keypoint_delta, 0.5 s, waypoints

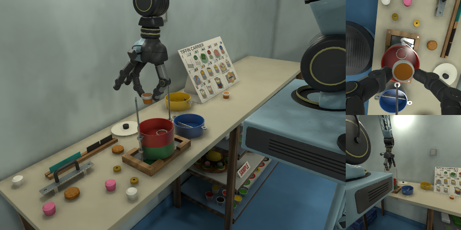R -95 331 835, -11 99 -6, -85 -6 53, 34, tips 0 -30 176, 30 111 168, 0 27 178, -30 117 164. Base. Camera 592, -2 45 89, 100 4 0

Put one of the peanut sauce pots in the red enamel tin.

R496591503487499508513500493t500504499i500500500m500495499r500501499
